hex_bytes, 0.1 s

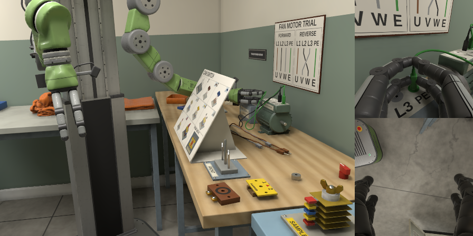R -261 186 694, 9 100 -4, 37 -7 -93, 126, tips 18 -74 147, 18 74 147, -18 74 147, -18 -74 147. L 380 259 1390, 89 0 -46, -46 2 -89, 0, tips 19 1 146, 18 -7 147, -18 -10 145, -18 10 145. Base. Camera 381, -1 24 97, 100 4 0

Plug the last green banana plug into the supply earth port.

800800800800800800000800800800800800800800800800800800800800800800800800800FFF7FD8BD8918007418DD8007348C68008CB8C6800800800
